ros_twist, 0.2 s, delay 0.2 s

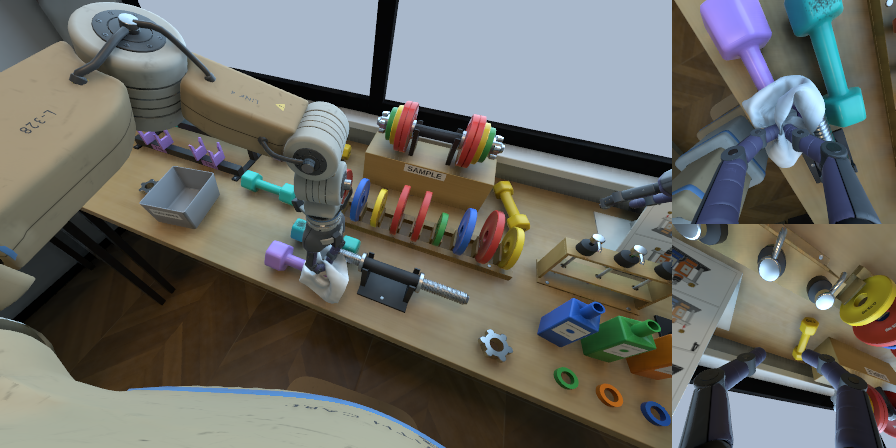R 601 -395 199, 39 14 -91, -34 94 0, 41, tips 0 -29 146, 0 29 147. L 370 132 79, -1 0 -100, 88 -47 0, 0, tips 0 6 146, 0 -10 147. Base. Head 18 52. Camera 91 20 596, 59 19 -79, 30 -95 0

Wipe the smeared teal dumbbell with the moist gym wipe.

right_twist: {linear: {x: 0.001, y: -0.004, z: -0.001}, angular: {x: 0.00, y: 0.00, z: 0.00}}
right_gripper: {position: 0.042}
right_thumb: {thumb_x: 0.000, thumb_y: 0.000, thumb_z: 0.000}
right_index: {index_x: 0.000, index_y: 0.000, index_z: 0.000}
left_twist: {linear: {x: -0.008, y: -0.071, z: 0.000}, angular: {x: 0.00, y: 0.00, z: 0.00}}
left_gripper: {position: 0.000}
left_thumb: {thumb_x: 0.000, thumb_y: 0.000, thumb_z: 0.000}
left_index: {index_x: 0.000, index_y: 0.000, index_z: 0.000}
cmd_vel: {linear: {x: 0.000, y: 0.000}, angular: {z: 0.00}}
head: {pan: 0.00, tilt: 0.00}
